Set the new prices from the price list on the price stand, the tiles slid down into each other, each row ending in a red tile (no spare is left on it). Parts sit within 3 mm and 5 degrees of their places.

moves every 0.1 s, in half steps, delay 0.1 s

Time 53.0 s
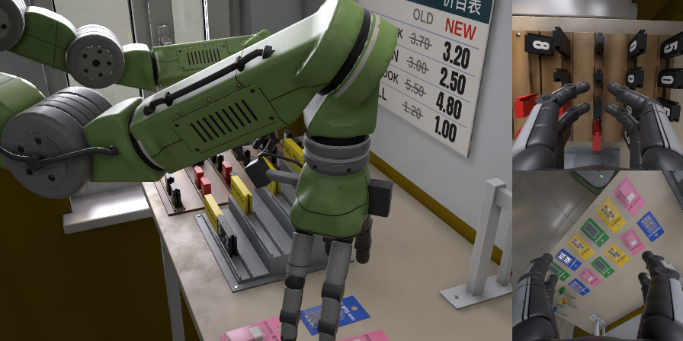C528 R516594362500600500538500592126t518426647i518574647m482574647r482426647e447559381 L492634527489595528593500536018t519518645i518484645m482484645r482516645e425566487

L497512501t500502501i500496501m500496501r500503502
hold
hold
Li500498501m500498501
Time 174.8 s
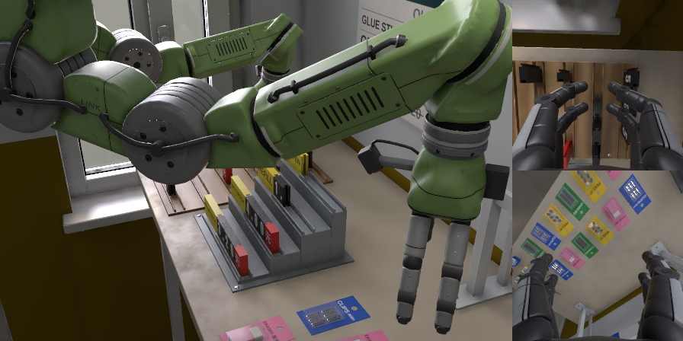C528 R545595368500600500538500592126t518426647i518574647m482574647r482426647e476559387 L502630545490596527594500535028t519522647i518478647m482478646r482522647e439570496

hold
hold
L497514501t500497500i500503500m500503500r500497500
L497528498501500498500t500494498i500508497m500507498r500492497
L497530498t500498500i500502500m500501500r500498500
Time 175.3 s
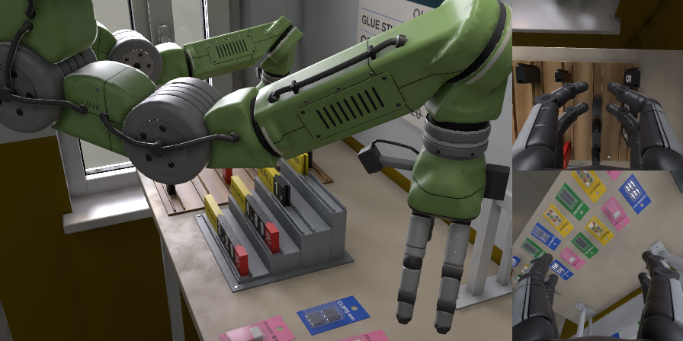C528 R545595368500600500538500592126t518426647i518574647m482574647r482426647e476559387 L502632545490596527594500535025t519520647i518479647m482479646r482521647e439570496

L498522499m500500501
L497512501
Li500499500
hold
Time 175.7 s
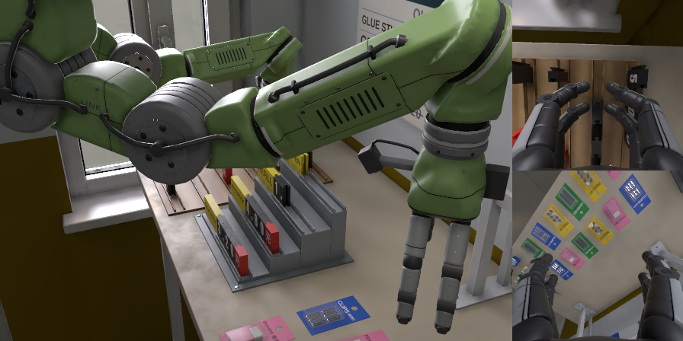C528 R545595368500600500538500592126t518426647i518574647m482574647r482426647e476559387 L502636545490596528594500535022t519519647i518481647m482481647r482519647e438572495

L497498501
Lm500508500r500491500
Lm500517494r500484494
Lm500517493r500483493
Lm500516493r500484493
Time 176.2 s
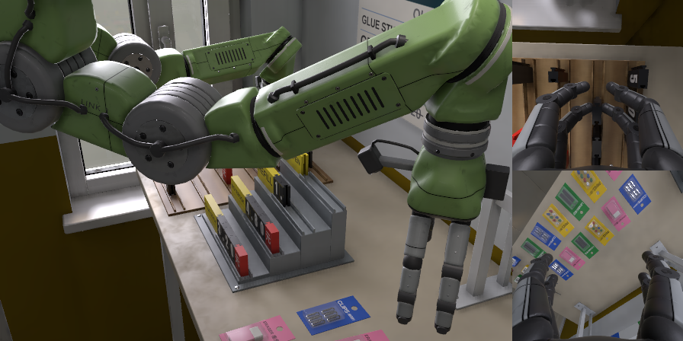C528 R545595368500600500538500592126t518426647i518574647m482574647r482426647e476559387 L502636545490596528594499535023t519519647i518481646m482487646r482513646e438572496

Lm500516492r500484492
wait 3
Lr500484493
hold
hold
L497492501
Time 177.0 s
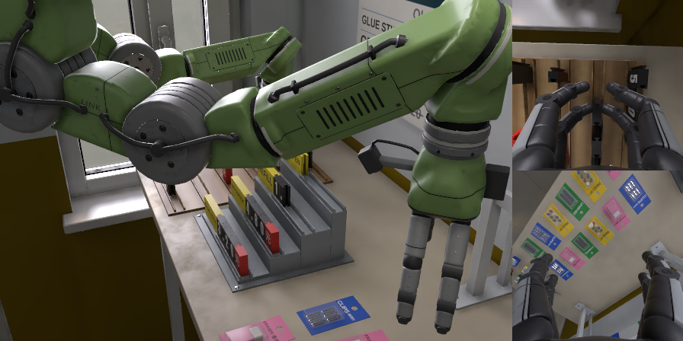C528 R545595368500600500538500592126t518426647i518574647m482574647r482426647e476559387 L502636545490596528594499535023t519519647i518481646m482488645r482512645e438572495

L498482499
L497460493
L497438483
L494428458
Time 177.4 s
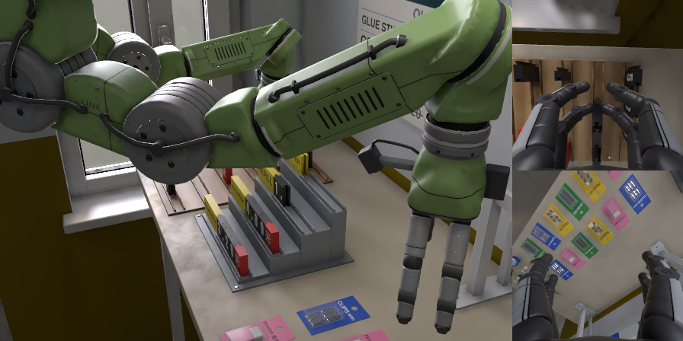C528 R545595368500600500538500592126t518426647i518574647m482574647r482426647e476559387 L502628543491596528594499535023t519519647i518481646m482488645r482512645e437571494

L492426432
L491432415
L492440406
L496452401
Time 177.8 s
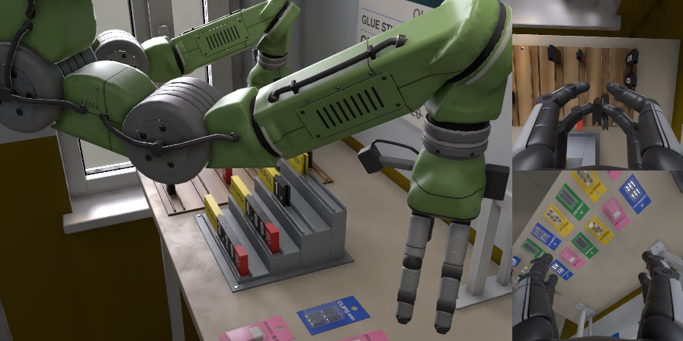C528 R545595368500600500538500592126t518426647i518574647m482574647r482426647e476559387 L501613526491596528594498535023t519519647i518480646m482488645r482512645e434568487

L498460398
L502468396
L505474393
L509482391
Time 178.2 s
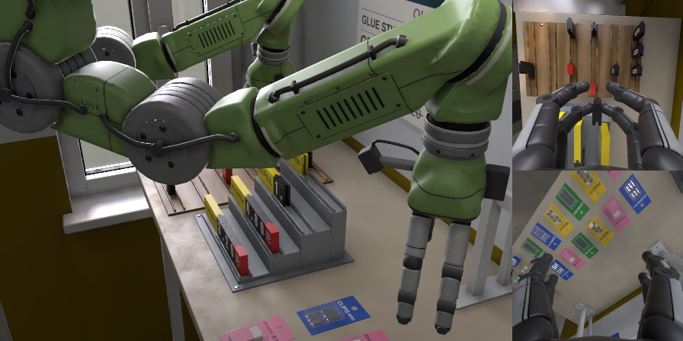C528 R545595368500600500538500592126t518426647i518574647m482574647r482426647e476559387 L502606504491596528594499535023t519519647i518480646m482488645r482512645e433565480

L514486392
L517492391
L518498392
L517500394
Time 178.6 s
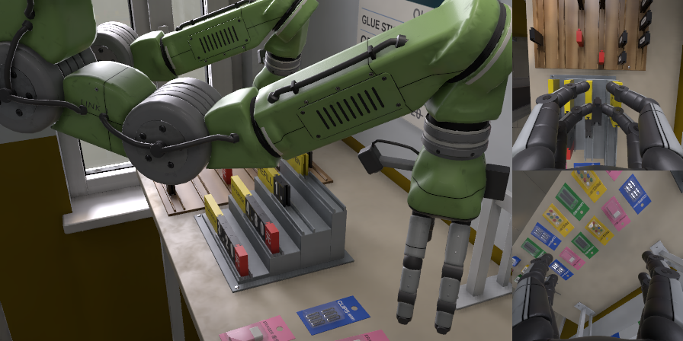C528 R545595368500600500538500592126t518426647i518574647m482574647r482426647e476559387 L505605483490595528594499535023t519519647i518481646m482488645r482512645e435562474

L517502398
L513504418
L509506443
L504506469
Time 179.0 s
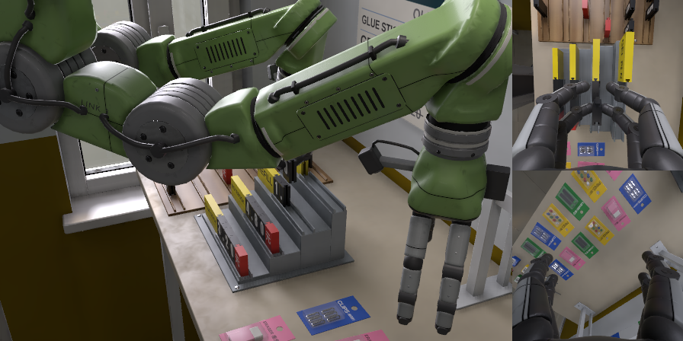C528 R545595368500600500538500592126t518426647i518574647m482574647r482426647e476559387 L509606462490595528594499535023t519519647i518481646m482488645r482512645e442560464

L499504487
L497502498
hold
hold
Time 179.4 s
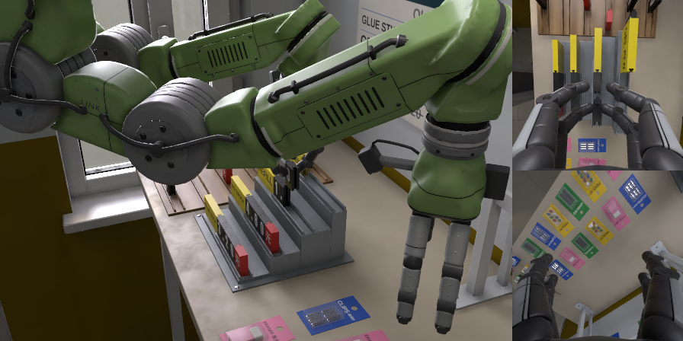C528 R545594368500600500538500592126t518426647i518574647m482574647r482426647e476559387 L509607461490596528594499535023t519519647i518481646m482488645r482512645e442561464

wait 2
L496500502
L496504507497500501500
L495506508496500499500
L495506508496498499500
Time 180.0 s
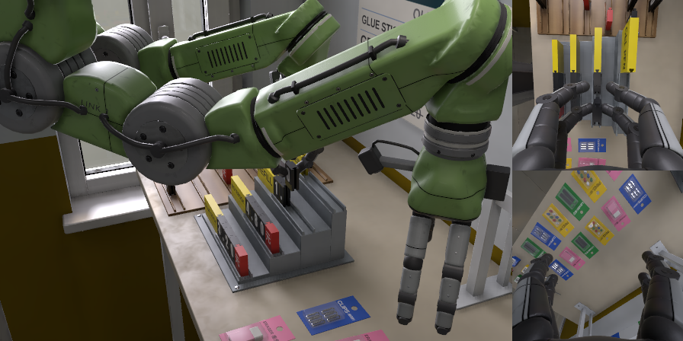C528 R545595368500600500538500592126t518426647i518574647m482574647r482426647e476559387 L509607461490596526594500535023t519519647i518481646m482488645r482512645e442562465

L494506506
L495506504
L496506502e499496502
Re501502498 L497506501e500490500
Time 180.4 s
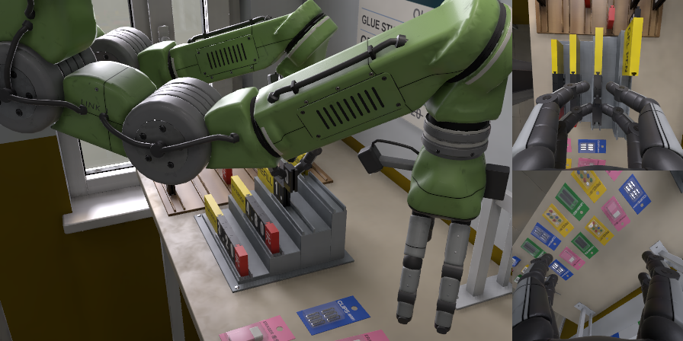C528 R545595368500600500538500592126t518426647i518574647m482574647r482426647e476559387 L509609462490596525593501536023t519519647i518481646m482488645r482512645e441562465

L497504501
L496506502
L496506502
L497508501
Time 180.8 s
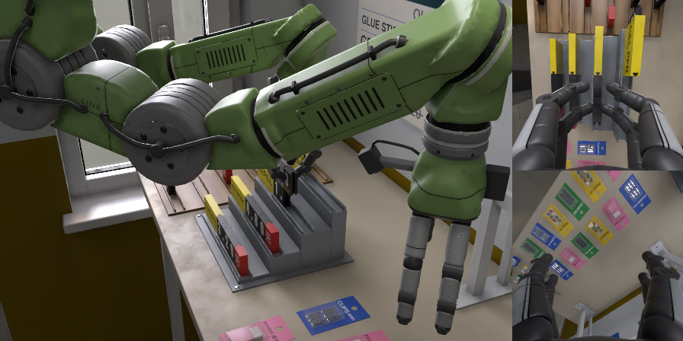C528 R545595368500600500538500592126t518426647i518574647m482574647r482426647e476560387 L509611462490596525593501536023t519519647i518481646m482488645r482512645e441562465

L497508501
L497508501
L497510501
L497510501
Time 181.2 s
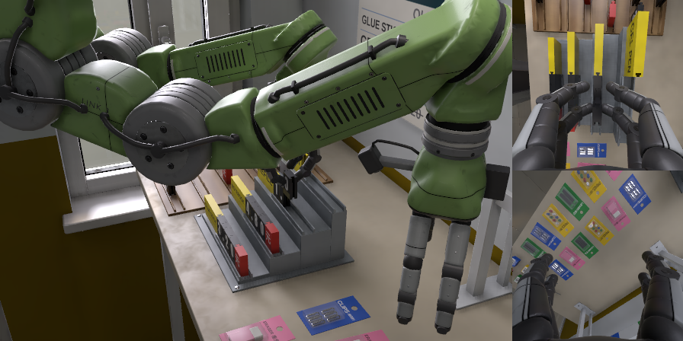C528 R545595368500600500538500592126t518426647i518574647m482574647r482426647e476560387 L509613462490596525593501536023t519519647i518481646m482488645r482512645e441563465

L497510501
L497510501
L497510501
L497510501
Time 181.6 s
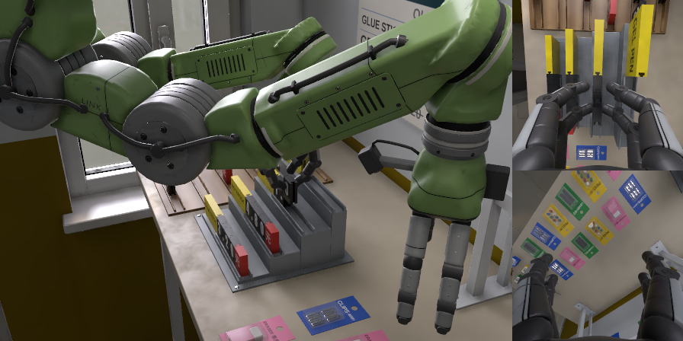C528 R545595368500600500538500592126t518426647i518574647m482574647r482426647e476560387 L509615462490596525593501536023t519519647i518480646m482488645r482512645e441565465

L497508501
L496510499
L496510499
L497510501
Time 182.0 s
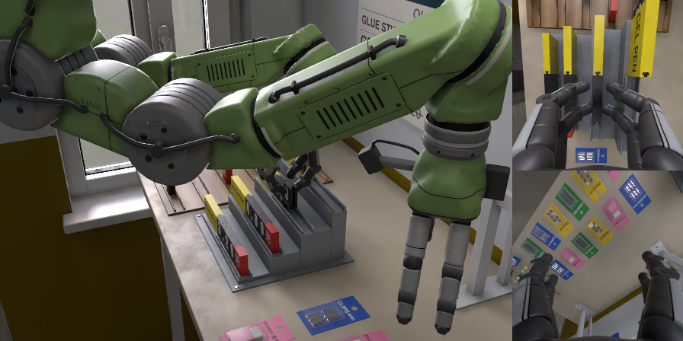C528 R545595368500600500538500592126t518426647i518574647m482574647r482426647e476560387 L509618462490596525593501536023t519519647i518481646m482488645r482512645e440566465

L497510501
L497510501
hold
hold
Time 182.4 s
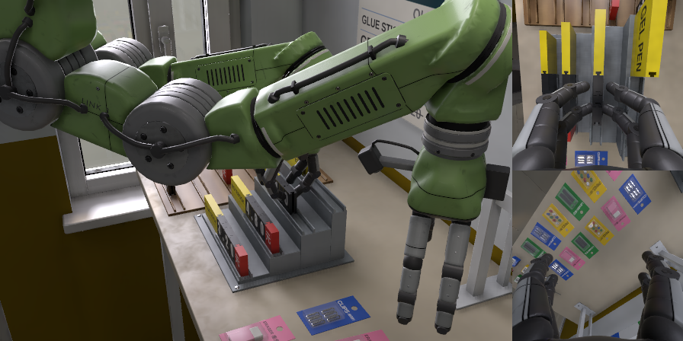C528 R545595368500600500538500592126t518426647i518574647m482574647r482426647e476560387 L509620462490596525593501536023t519519647i518480646m482488645r482512645e440567465

L496500502
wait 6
Lm500510496r500490496
Lm500502499r500498499
L497496501t500501500i500499500m500499500r500501500
L496486502t500502500i500498500m500499500r500501500
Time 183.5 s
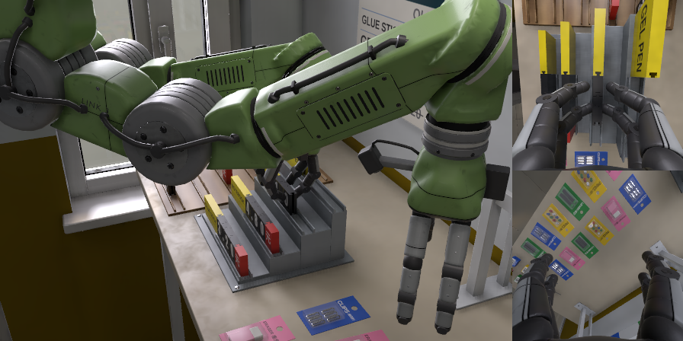C528 R545595368500600500538500592126t518426647i518574647m482574647r482426647e476560387 L509620462490596525593500536023t519519647i518480646m482487645r482513645e440567466

L498462503t500503500i500497500m500498500r500502500
L497440508t500503500i500497500m500498500r500502500
L493430524i500499500r500502500
L491432547m500495501r500505501
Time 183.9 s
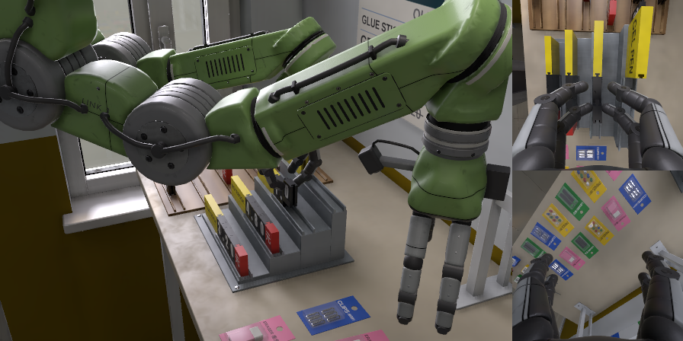C528 R545595368500600500538500592126t518426647i518574647m482574647r482426647e476559387 L509611464490596525593500536029t519523647i518478647m482484645r482516645e440562466

L490450573502500501500t500499500m500495501r500505501
L489468593t500499500m500495501r500505501
L488488602
L490504603
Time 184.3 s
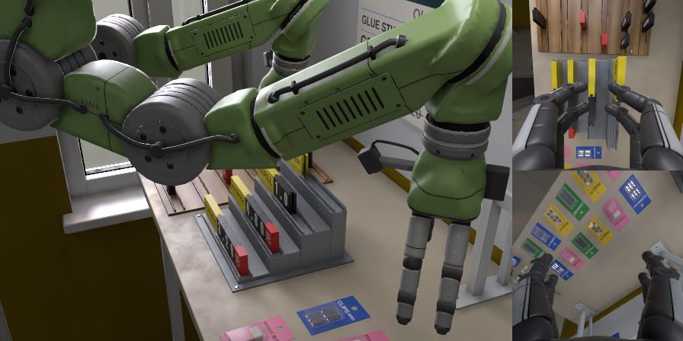C528 R545595368500600500538500592126t518426647i518574647m482574647r482426647e476559387 L507602480490596525593500536029t519522647i518478647m482479646r482521646e437558473

L493520601m500499500
L496532598
L496542593503500499500
L498548590
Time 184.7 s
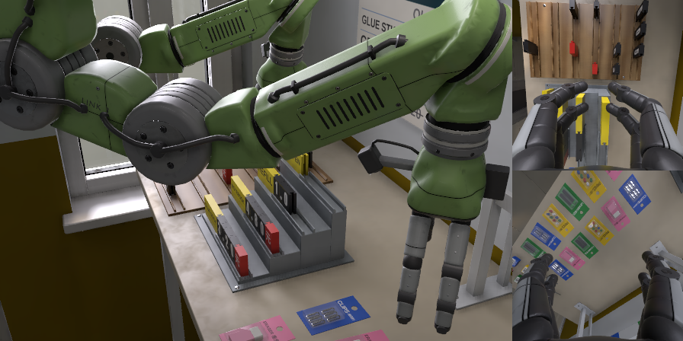C528 R545595368500600500538500592126t518426647i518574647m482574647r482426647e476560387 L506607502490596525593501536028t519522647i518478647m482478646r482522646e437563481

L501554587503500499500
L500558584
L500560579
L501558575504502498500
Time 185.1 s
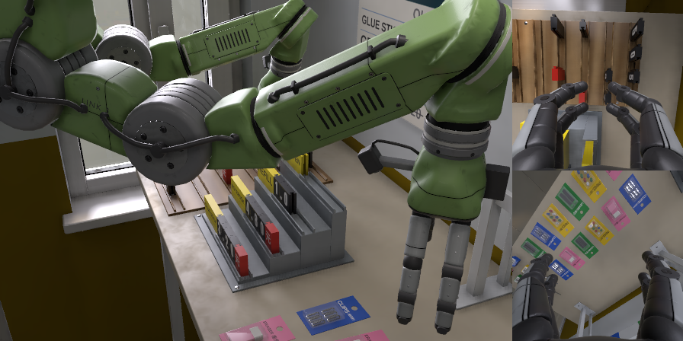C528 R545595368500600500538500592126t518426647i518574647m482574647r482426647e476560387 L506619521488596526593502536028t519522647i518478647m482478646r482522646e439567487

L501548556
L500534536
L498520521
L497510508
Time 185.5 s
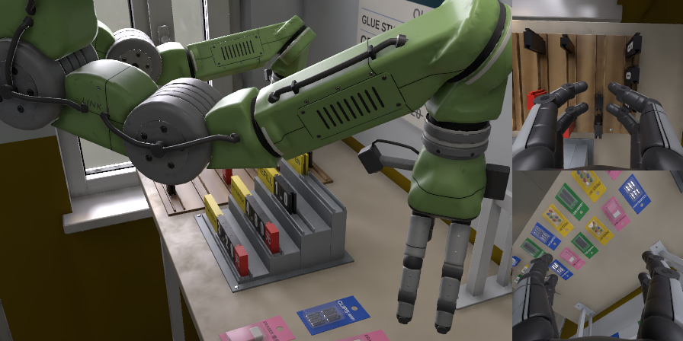C528 R545595368500600500538500592126t518426647i518574647m482574647r482426647e476560387 L507629532489596527593501536028t519522647i518478647m482478646r482522646e440569491

hold
hold
hold
hold
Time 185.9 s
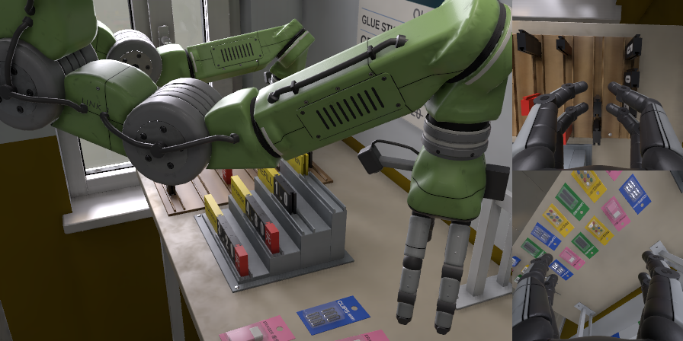C528 R545595368500600500538500592126t518426647i518574647m482574647r482426647e476560387 L507630533490596527594500535028t519522647i518478647m482478646r482522646e440569491

hold
L498514499t500498500i500501500m500501500r500499500e502518501
L498528499t500492497i500510497m500510497r500490497e500520500
L497530501t500498500i500502500m500502500r500499500
L498520499t500494498i500508498m500508498r500492498
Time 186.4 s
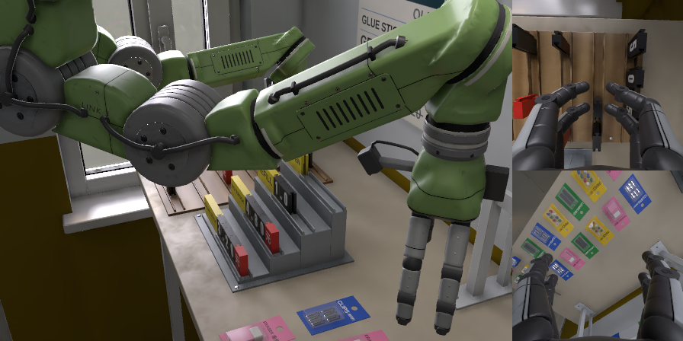C528 R545594368500600500538500592126t518426647i518574647m482574647r482426647e476560387 L507634532489596527594500535018t519517645i518483645m482483645r482517645e440572491

L496512499t500502501i500498501m500497501r500503501
Lm500497501r500503501
L497500501
Li500498501r500502501
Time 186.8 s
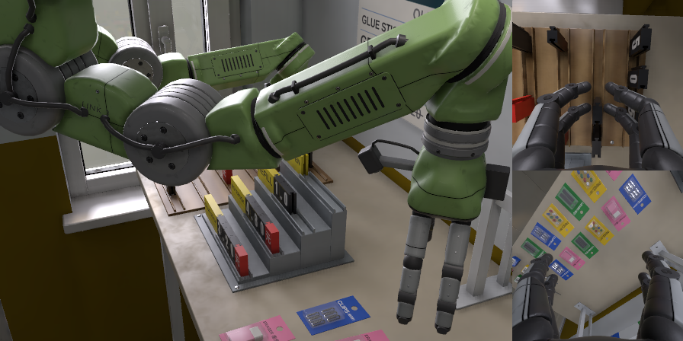C528 R545595368500600500538500592126t518426647i518574647m482574647r482426647e476560387 L507636532490596527594500535021t519519646i518482646m482481646r482519646e440573491

Lm500509501r500491501
Lm500516495r500485495
Lm500517493r500483493
Lm500517493r500483493
Lm500516492r500484492
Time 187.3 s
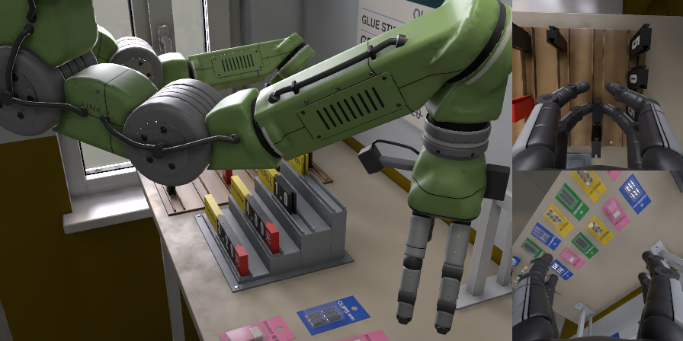C528 R545595368500600500538500592126t518426647i518574647m482574647r482426647e476560387 L507636532490596527594500535022t519519646i518481647m482488645r482513645e440573491

hold
hold
hold
Lr500484493
hold
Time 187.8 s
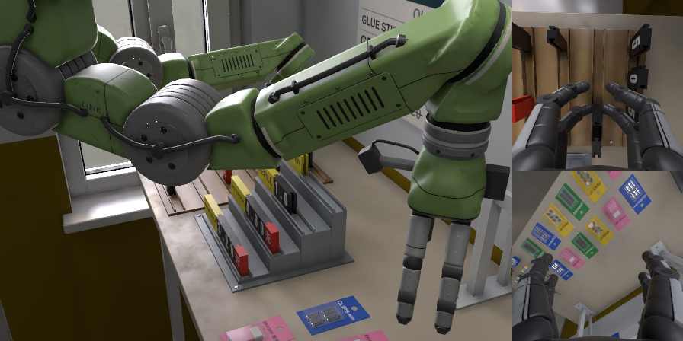C528 R545595368500600500538500592126t518426647i518574647m482574647r482426647e476560387 L507636532490596527594500535022t519519646i518481647m482488645r482513645e440573491

hold
L497494501
L496484499
L494462494
L494442484
L488430461
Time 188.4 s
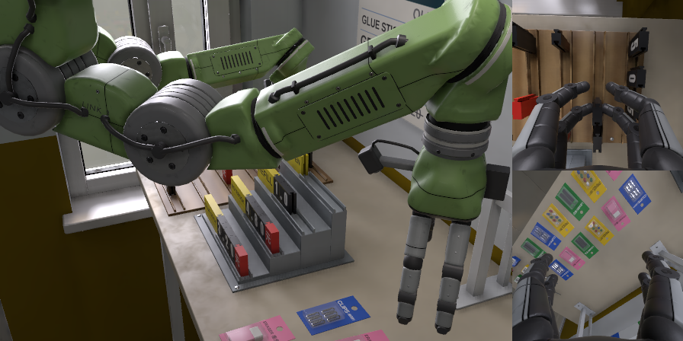C528 R545595368500600500538500592126t518426647i518574647m482574647r482426647e476560387 L507632532490596527594500535022t519519646i518481647m482488645r482513645e440572490

L479426438
L475428426
L475432419
L481440413
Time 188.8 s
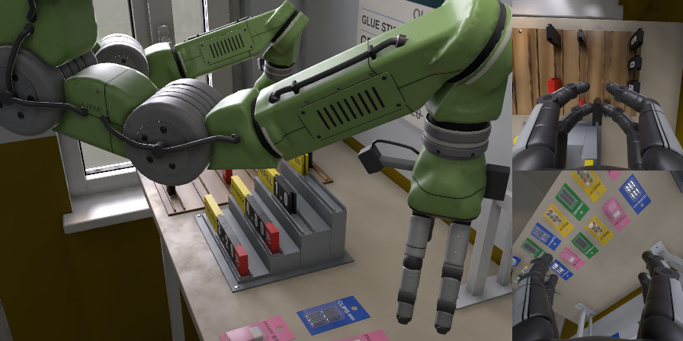C528 R545595368500600500538500592126t518426647i518574647m482574647r482426647e476560387 L503615518491596528594499535022t519519646i518481647m482488645r482513645e434569484

L487448407
L494460403
L504470400
L512480395
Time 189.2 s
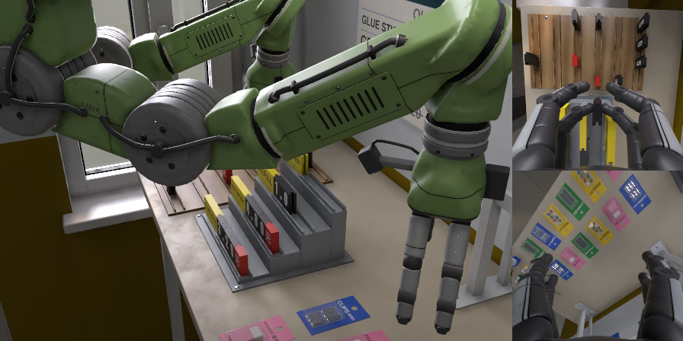C528 R545595368500600500538500592126t518426647i518574647m482574647r482426647e476560387 L501606500491596528594499535022t519519646i518481647m482488645r482513645e432565478

L517488394
L522496397
L526502399498500499500
L527506401
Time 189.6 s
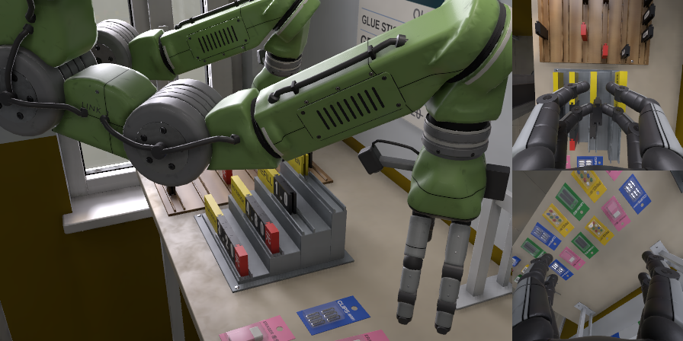C528 R545595368500600500538500592126t518426647i518574647m482574647r482426647e476560387 L505603478490595528594500535022t519519646i518481647m482488645r482513645e437560471

L525510404
L519510424
L512508448
L504506472
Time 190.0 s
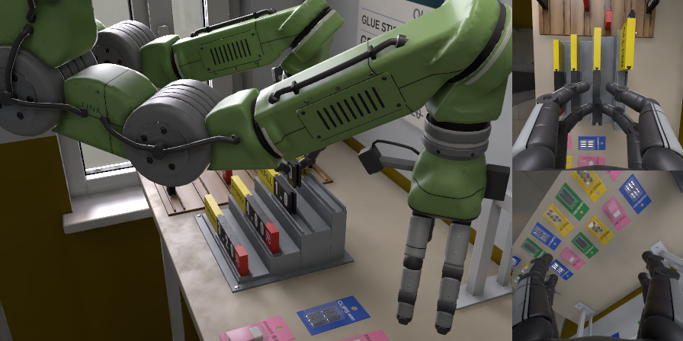C528 R545595368500600500538500592126t518426647i518574647m482574647r482426647e476560387 L511605457490595528594500535022t519519646i518481647m482488645r482513645e445559461

L500504488
hold
L497500501
hold
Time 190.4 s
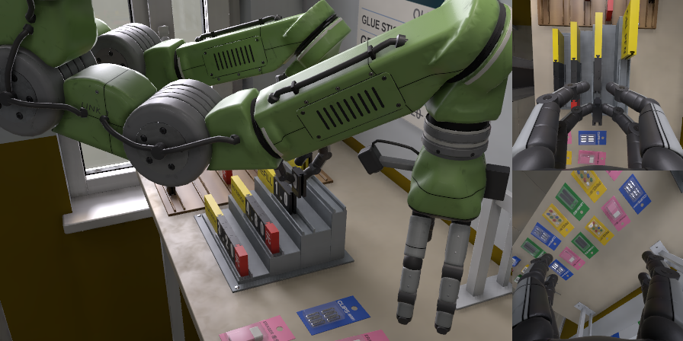C528 R545595368500600500538500592126t518426647i518574647m482574647r482426647e476560387 L512606454490596528594500535022t519519646i518481647m482488645r482513645e446560460

hold
hold
hold
hold
L495502504498500499500
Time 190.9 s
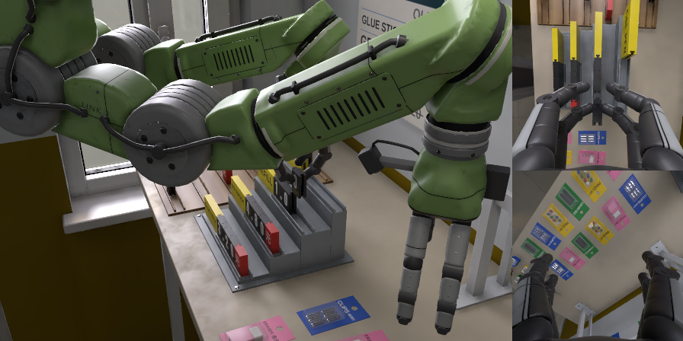C528 R545595368500600500538500592126t518426647i518574647m482574647r482426647e476560387 L512607454490596528594499535022t519519646i518481647m482488645r482513645e446560460

L493506507
L493508510496500499500
L495506508
L496504507498498499500
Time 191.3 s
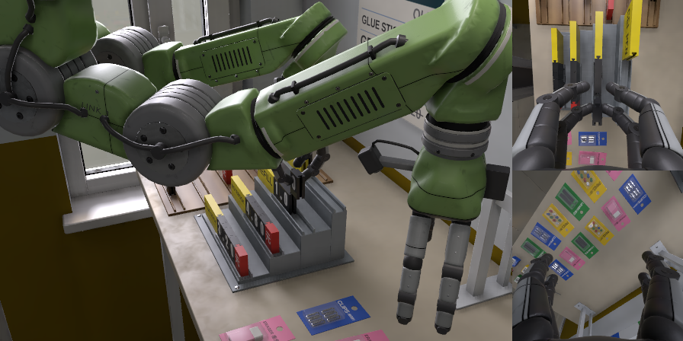C528 R545595368500600500538500592126t518426647i518574647m482574647r482426647e476560387 L511608455491596525594500535022t519519646i518481647m482488645r482513645e444562462

L495506504e498500503
L496506502e497496501
L497506501e499498502
L497504501e500498500
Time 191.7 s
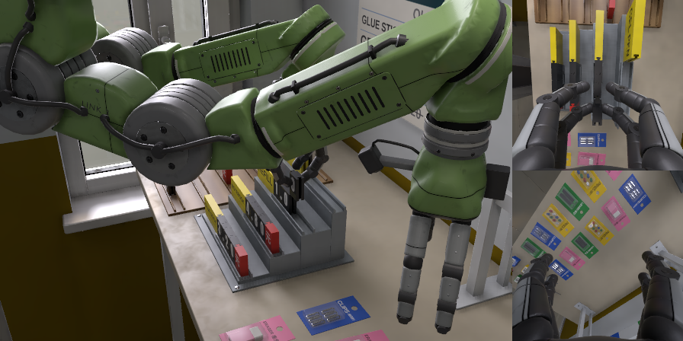C528 R545594368500600500538500592126t518426647i518574647m482574647r482426647e476560387 L511609456491596525593500536022t519519646i518481647m482488645r482513645e444562462

L496504502
L496506502
L497510501
L497510501
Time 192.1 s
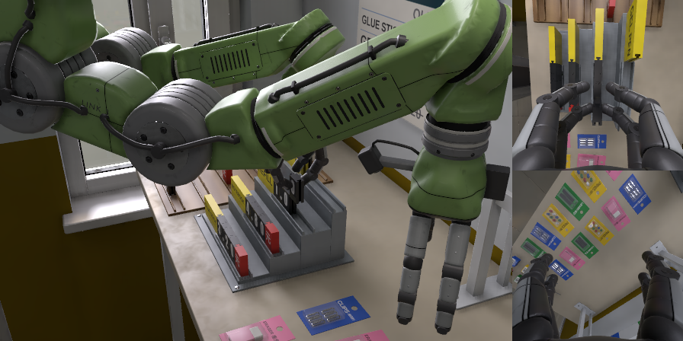C528 R545595368500600500538500592126t518426647i518574647m482574647r482426647e476560387 L511611456491596525593500536022t519519646i518481647m482488645r482513645e444562462

L497510501
L497508501
L496508499
L496510499
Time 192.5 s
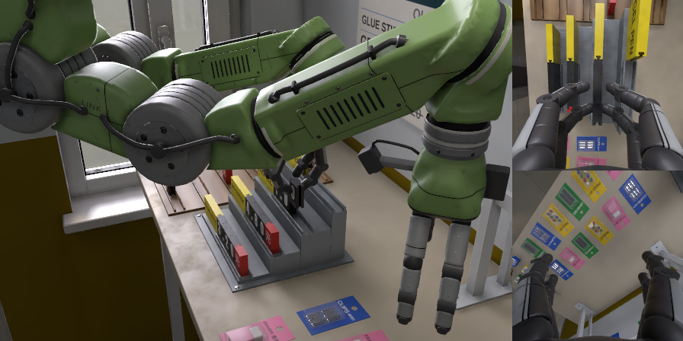C528 R545595368500600500538500592126t518426647i518574647m482574647r482426647e476560387 L511613456490596525593500536022t519519646i518481647m482488645r482513645e443564462

L497512501
L497510501
L497508501
L497510501
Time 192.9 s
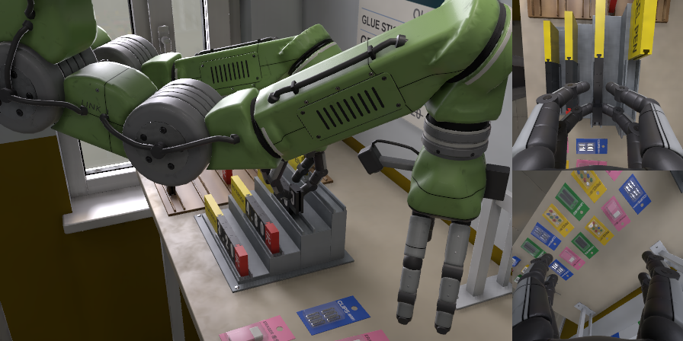C528 R545595368500600500538500592126t518426647i518574647m482574647r482426647e476560387 L511616456491596525593500536022t519519646i518481647m482488645r482513645e443565462

L497510501
L497508501
L497510501
L497510501
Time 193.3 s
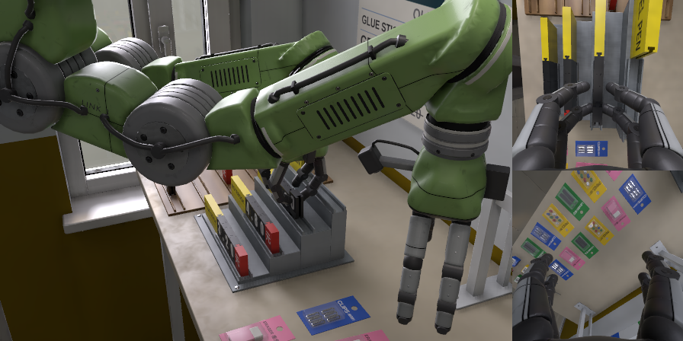C528 R545595368500600500538500592126t518426647i518574647m482574647r482426647e476560387 L511619456491596525593500536022t519519646i518481647m482488645r482513645e443567462

L497508501
L497504501
hold
hold
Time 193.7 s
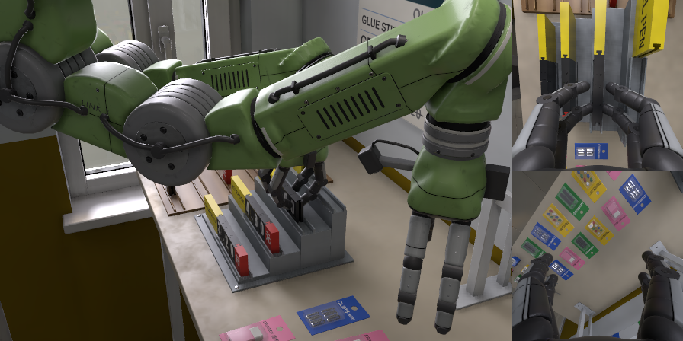C528 R545595368500600500538500592126t518426647i518574647m482574647r482426647e476560387 L511620456491596525593500536022t519519646i518481647m482488645r482513645e443567462

Lm500511495r500489495
Lm500503499r500497499
L497494501t500501500i500499500m500499500r500501500
L497484501t500502500i500498500m500499500r500501500
L496462502t500503500i500497500m500499500r500502500
L494440506t500503500i500497500m500498500r500502500
L486432522t500501500
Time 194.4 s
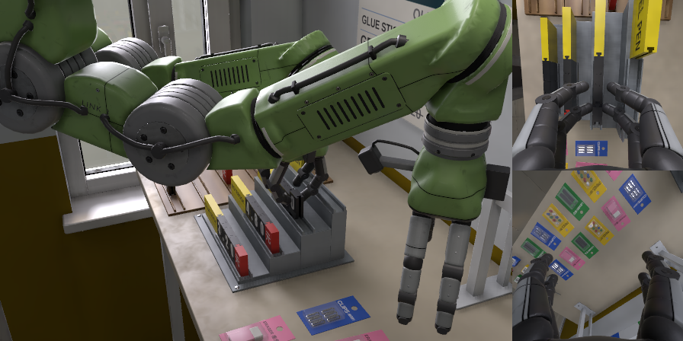C528 R545595368500600500538500592126t518426647i518574647m482574647r482426647e476560387 L511615456491596525593499536027t519522646i518479647m482486645r482515645e443564463

L475438541i500499500m500496500r500504500
L463458567m500495501r500505501
L454480585502500504500m500495501r500505501
L451500592m500496501
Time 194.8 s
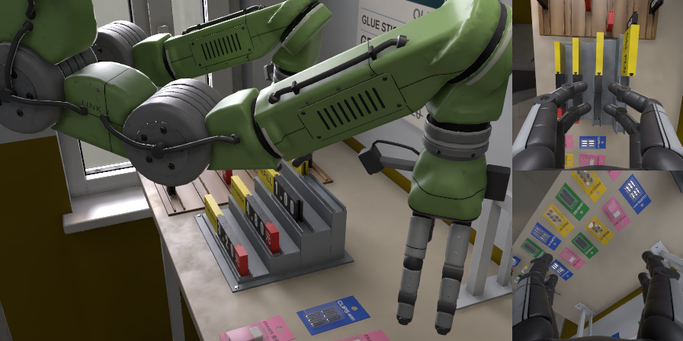C528 R545595368500600500538500592126t518426647i518574647m482574647r482426647e476560387 L505604467491597525593499536029t519522646i518477647m482481646r482519646e436560469

L450516594
L451528592
L452536588m500499500
L453542586r500501500
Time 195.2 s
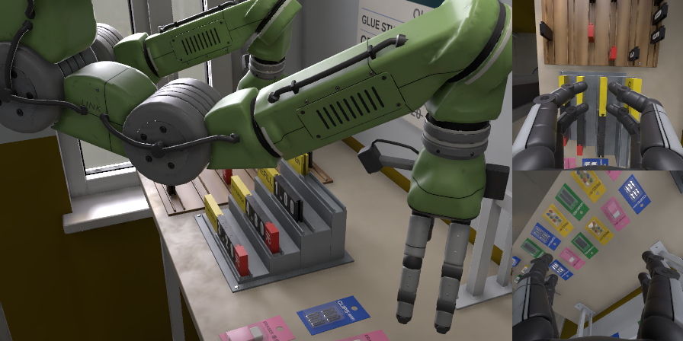C528 R545594368500600500538500592126t518426647i518574647m482574647r482426647e476560387 L497606484490596525593500536029t519522646i518477647m482479647r482521646e427563474

L451546585504500501500
L452548583
L453550582
L456552578
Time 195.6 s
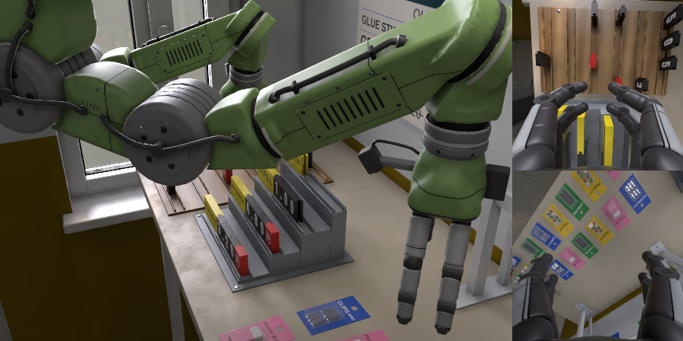C528 R545595368500600500538500592126t518426647i518574647m482574647r482426647e476560387 L487616503490596526593500536029t519522646i518477647m482478647r482522646e418571479

L459550573502500501500
L469540558
L477530538
L487518520
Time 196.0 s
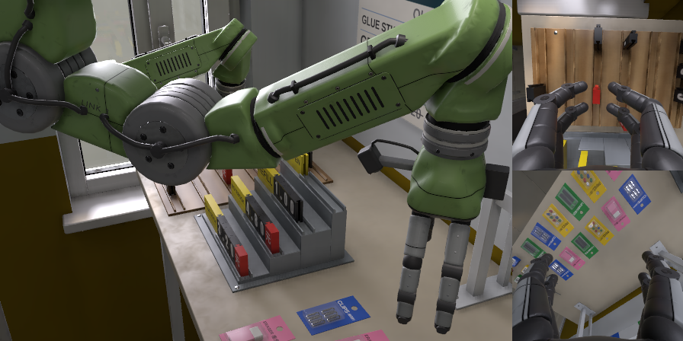C528 R545594368500600500538500592126t518426647i518574647m482574647r482426647e476560387 L478628519489596526593501536029t519522646i518477647m482478647r482522646e411577481

L495508508
L496504502
hold
hold
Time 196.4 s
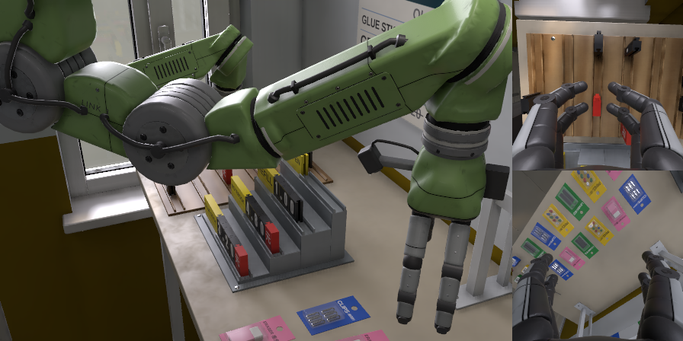C528 R545595368500600500538500592126t518426647i518574647m482574647r482426647e476560387 L477630521489596527593500536029t519522646i518477647m482478647r482522646e411578481

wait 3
L498498499
hold
L498498499
hold
hold
L497514501t500497500i500503500m500503500r500498500
